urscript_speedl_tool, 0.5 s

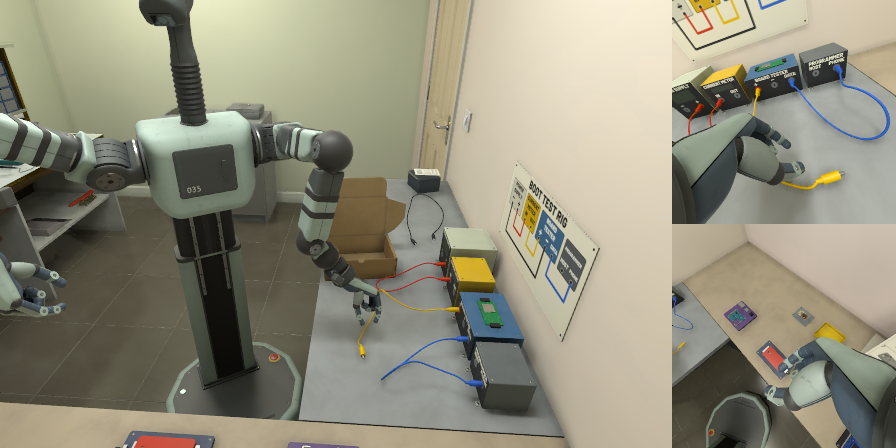R -422 404 485, 41 67 62, 25 57 -78, 13, tips 12 22 104, 12 59 105, 5 36 62, -8 34 56. L 94 716 771, 10 87 -49, -95 -6 -29, 13, tips 12 -21 105, 13 -57 106, 6 -37 62, -8 -34 55. Base. Camera 788, 1 49 87, 100 -1 0

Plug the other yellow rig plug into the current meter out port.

speedl(in_tool([0.000, 0.000, 0.000, 0.00, 0.00, 0.00]), a=5) # right
rq_move(213) # right
set_thumb([0.000, 0.000, 0.000]) # right
set_index([0.000, 0.000, 0.000]) # right
set_middle([0.000, 0.000, 0.000]) # right
set_ring([0.000, 0.000, 0.000]) # right
speedl(in_tool([-0.025, 0.046, 0.049, -0.08, -0.02, 0.23]), a=5) # left
rq_move(213) # left
set_thumb([0.000, 0.000, 0.000]) # left
set_index([0.000, 0.000, 0.000]) # left
set_middle([0.000, 0.000, 0.000]) # left
set_ring([0.000, 0.000, 0.000]) # left
set_base([0.000, 0.000, 0.000])
